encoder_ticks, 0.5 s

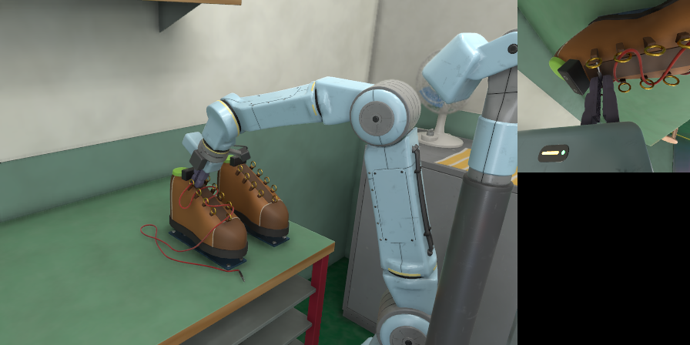R joints -25 9 -12 99 -16 51 -90, 562 116 173, 48 5 -88, -88 -1 -48, 5. Torso joints 339. Base. Camera -193 708 563, 64 -68 -36, -71 -70 5
1762,2156,1908,3169,1870,2630,1025,5,339,0,0,2048

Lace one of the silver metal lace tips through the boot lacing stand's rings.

1584,2220,1836,3108,1425,2869,1289,0,339,0,0,2048
